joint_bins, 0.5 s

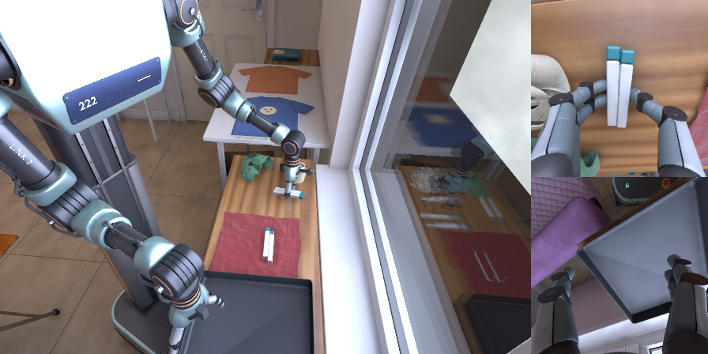R joints -1 -11 99 -11 -98 -92, 411 -180 142, 0 0 -100, 0 100 0, 126, tips 0 -75 146, 12 74 147, -12 74 147. L joints -10 28 76 30 -68 101, 330 436 17, 0 0 -100, 31 -95 0, 28, tips 0 21 145, 12 -24 146, -12 -24 146. Torso joints 851. Base. Camera 687 -346 846, -38 64 -66, 85 52 1

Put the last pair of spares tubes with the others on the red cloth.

128 128 128 128 128 128 255 128 128 128 128 128 128 128 128 128 124 132 140 131 121 132 26 128 128 128 128 128 128 128 128 128 128 128 128 128
